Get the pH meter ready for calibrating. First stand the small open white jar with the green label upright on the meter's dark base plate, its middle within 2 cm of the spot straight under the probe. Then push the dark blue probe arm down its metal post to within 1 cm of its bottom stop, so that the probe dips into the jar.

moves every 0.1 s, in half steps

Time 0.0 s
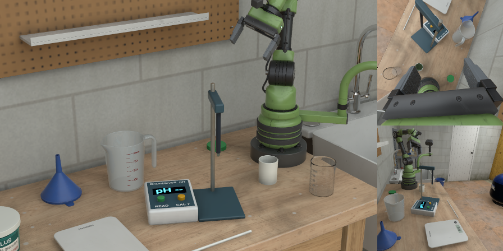C522 R542615671449579465417465543094

hold
R502504496503498500500
R504512492509496498500
R509530482519492494500
R512552474530486493500
R520574468543480489500
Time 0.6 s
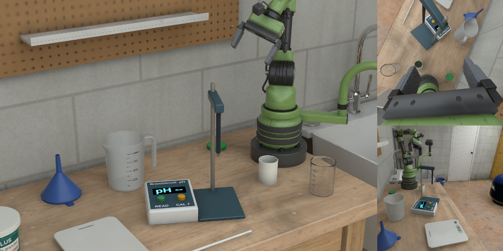C522 R543620669452583471414464537094

R528590465554474486500
R531598468562470484500
R533602474565470484500
R531600481564470485500
R532594486562470487500
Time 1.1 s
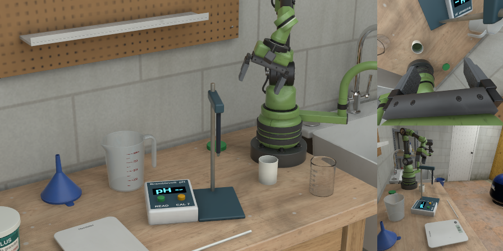C522 R549640662465593502407465501094

R531588487558470488500
R528584487555472487500
R527582482551474489500
R527578480546476490500
R530578474542476491500
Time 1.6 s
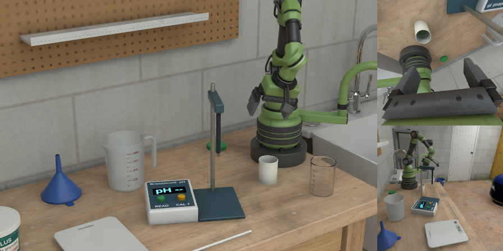C522 R556659659469589534407479470094

R534580472538478489500
R538586473533480490500
R539592478532480491500
R534594484526482494500
R526590496522486495500
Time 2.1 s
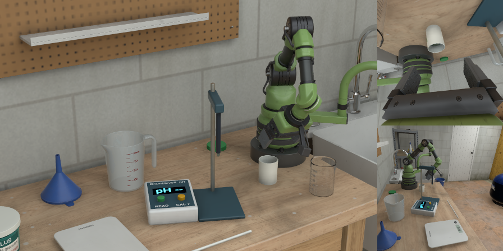C522 R563678654467579552413495452094

R515574505513492497500
R505554512506496498500
R501532510
R498514507
hold
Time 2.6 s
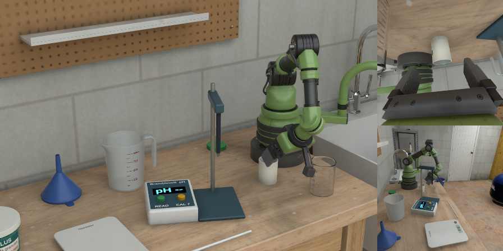C522 R565689655466576555414500448094

hold
hold
R497508505502500499490
R492518512
R484534524
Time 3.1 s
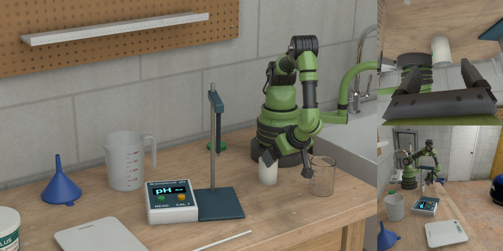C522 R564691657467576555414500448084

R476548534
R472556542
R472558542
R477552538
R482544531
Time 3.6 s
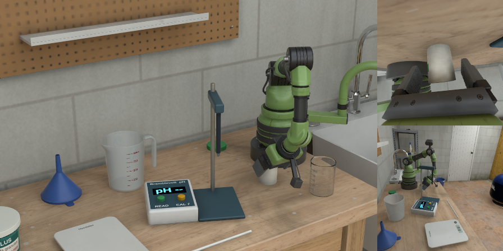C522 R559702665467576556414501448084

R487532522
R490520513
R495510507
hold
hold
hold
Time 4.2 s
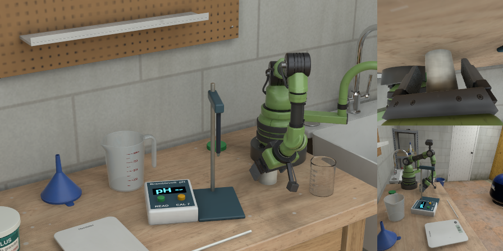C522 R557706667467576555414500448084

R500500500500498500469
hold
hold
hold
R500496500
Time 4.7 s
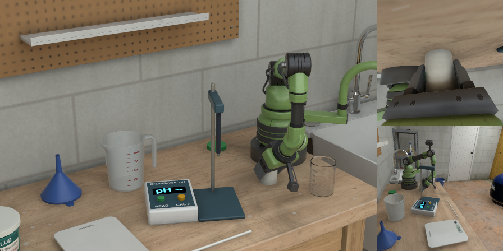C522 R557706667467576555415501448055

R500488500498500501500
R496474495498496501500
R491460484498492501500
R482454460500480500500
R470460431500466500500
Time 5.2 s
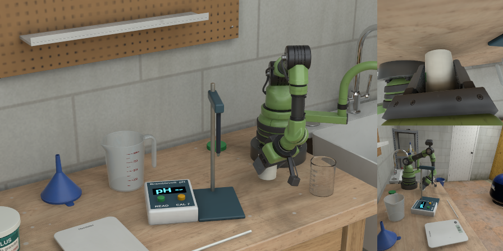C522 R556700665464577553418500443055

R459472406500454500500
R454482390500446500500
R449490381500442500500
R446494378500438500500
R443496380498438501500
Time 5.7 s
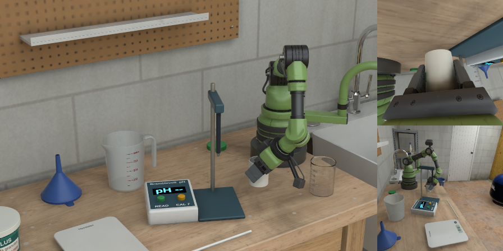C522 R546696642447577535445500417055

R441498387498442501500
R441502403498450501500
R440510430501462502500
R448514457501476502500
R460514481498488501500
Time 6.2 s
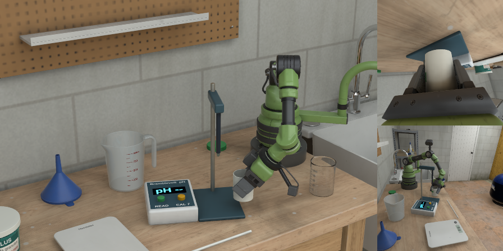C522 R533697623438577516475500403055

R475510492
hold
R496502498500498500500
hold
hold
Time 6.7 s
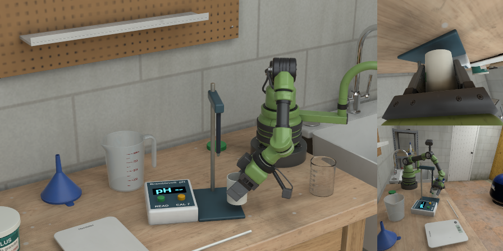C522 R530698622437577514478500403055

hold
R494502502
R487506503500502500500
R473510505
R460514505
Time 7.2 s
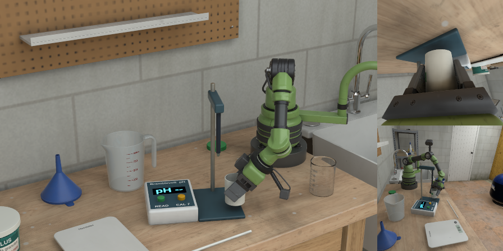C522 R528699623437577515477500403055

R453516506
R452518509
R460516508
R471514506
R484510503
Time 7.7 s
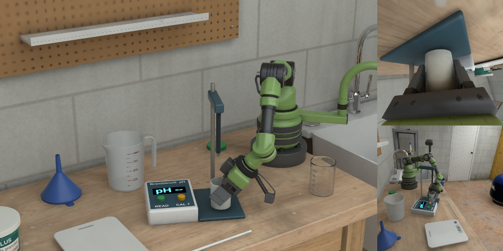C522 R519703624437577515477500403055

R493508501
hold
hold
R498502501
hold
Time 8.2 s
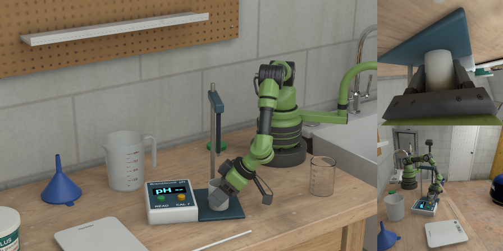C522 R518704625437576515477500403055

hold
R500502500500500500525
hold
hold
hold
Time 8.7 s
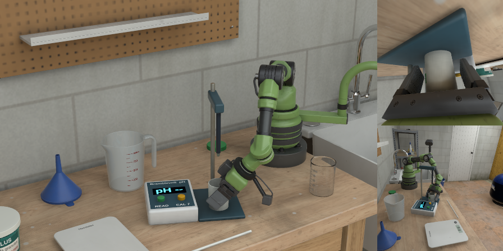C522 R518704625437576515477500403080

R502498499
R506498498
R516494494
R528492492
R545478488
R562460484502498499500
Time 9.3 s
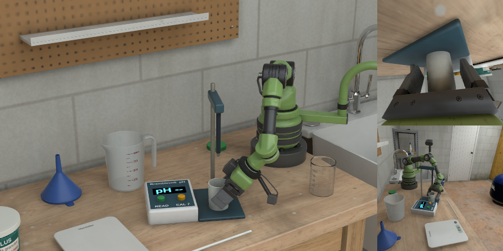C522 R522702623437576515477500403080

R568430484503496497500
R560396491506494495500
R543370501508490491500
R523356512511488488500
R511352519511486485500
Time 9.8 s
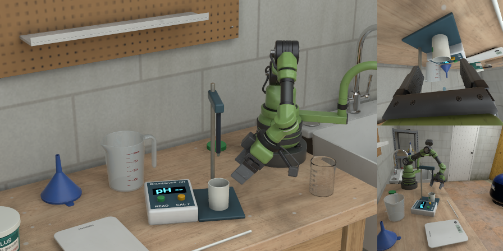C522 R534680622440579514483505402080

R505352525508482485500
R504350523505480485500
R503350516500476484500
R494352508497476484500
R480360501493476482500
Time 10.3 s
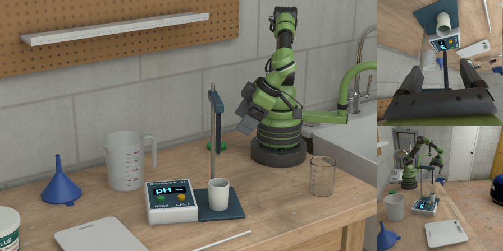C522 R535648626448585507499508400080

R461374497491478484500
R442390497491480484500
R426414497491482487500
R418444499494486490500
R422470498496490495500
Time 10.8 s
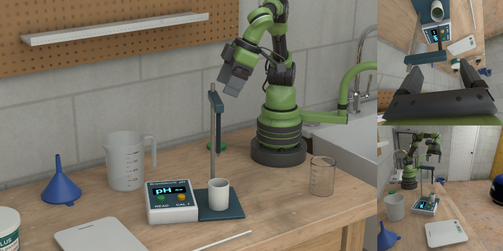C522 R523626625458591495514501401080

R438490498
R461500497
R480502498
R492500499498500501500
R497500500
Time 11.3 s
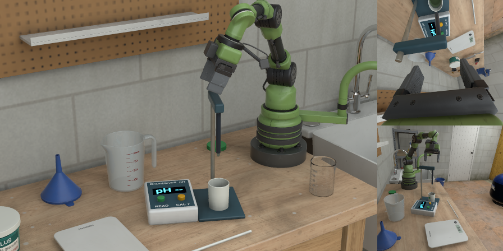C522 R515625625459591493516500401080

hold
hold
R502504499500500500460
R504508499500500500460
R504514499500500500460
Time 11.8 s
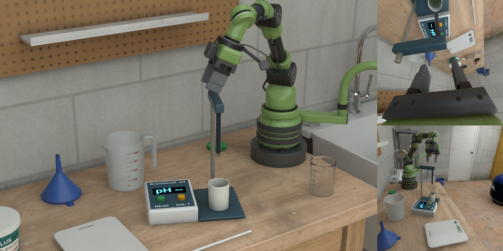C522 R515626624459591493516500401038

R504520499500500500460
R502524499500500500471
R503526500
R503528500
R500530500
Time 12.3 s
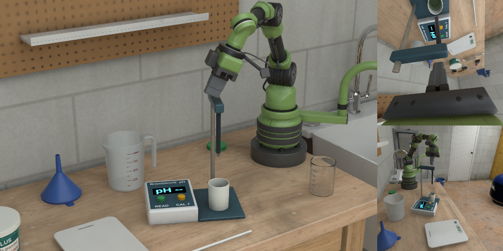C522 R515632624458591493516500401000

R500536500
R500542500
R500552500
R500562500
R500570500
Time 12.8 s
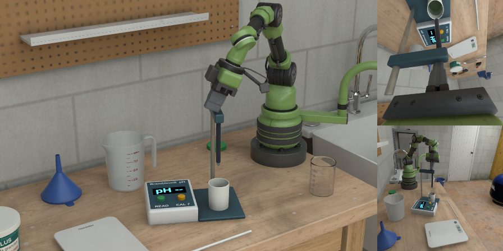C522 R515642624458591493516500401000

R500572500
R501574502
R501572502
R501570502
R500566500
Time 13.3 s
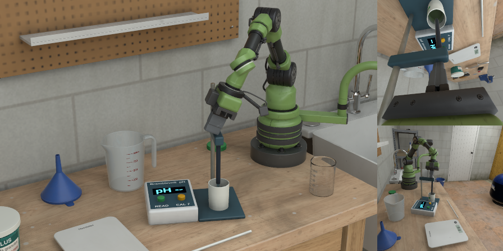C522 R515658624458591493516500401000

R500558500
R500550500
R500538500
R500528500
R500520500
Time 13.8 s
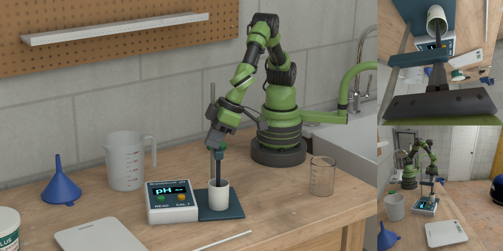C522 R515667624459591493516500401000

R500514500
hold
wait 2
R503498500500500500540
R504484499500500500540
R513462500500500500540
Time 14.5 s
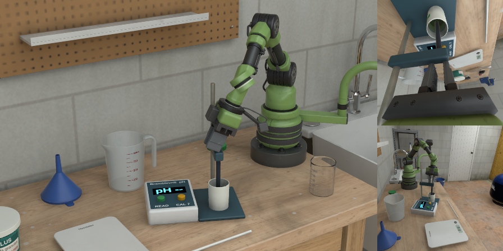C522 R516667624459591493516500401028

R523440496500500500540
R537430495500500500540
R548430491500500500527
R556436489
R558444491
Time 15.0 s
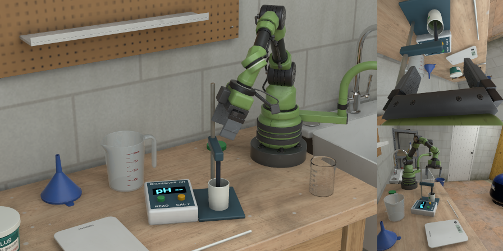C522 R524653623458591493516500401094

R549458493
R536472496
R520484496
hold
hold
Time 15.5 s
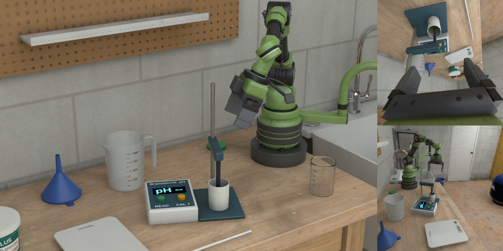C522 R531647622458591493516500401094

hold
hold
hold
hold
hold
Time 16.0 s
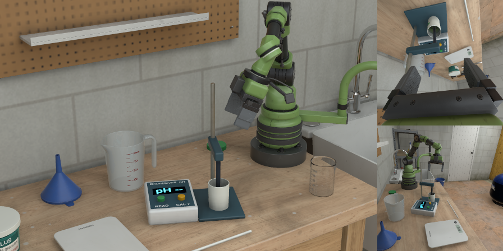C522 R531647622459591493516500401094

hold
hold
hold
hold
hold
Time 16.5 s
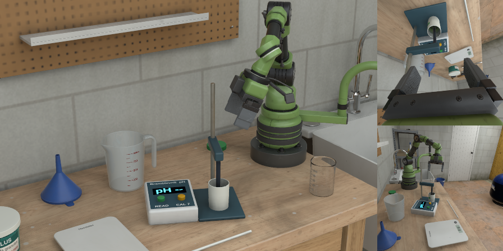C522 R531647622459591493516500401094

done
